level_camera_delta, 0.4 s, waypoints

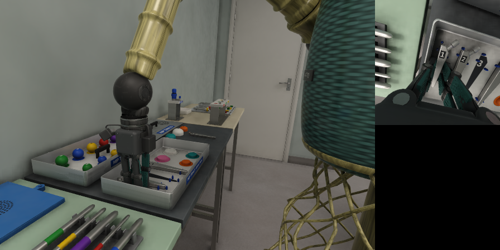R -119 285 495, 1 100 0, 35 -1 94, 17. Base. Camera 320, 1 25 97, 100 -4 0

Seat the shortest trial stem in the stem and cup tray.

R500511501500500500494 B500500500
